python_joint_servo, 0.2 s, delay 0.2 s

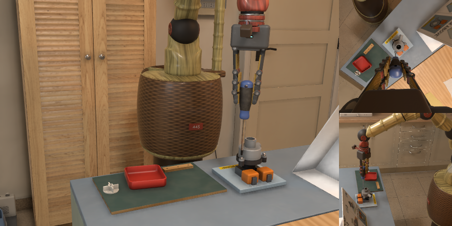R joints 6 24 24 74 0 57 -150, 693 -74 247, 2 -1 -100, 59 81 0, 30. Torso joints 257. Base. Camera 1520 -568 445, -91 32 -26, 32 95 2
arm.servo_j([0.109, 0.413, 0.424, 1.292, -0.008, 0.991, -2.619])
arm.gripper.move(0.030)
torso.move(0.257)
base.move(0.000, 0.000, 0.000)

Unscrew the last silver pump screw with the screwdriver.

arm.servo_j([0.101, 0.434, 0.415, 1.268, -0.024, 1.020, -1.676])
arm.gripper.move(0.021)
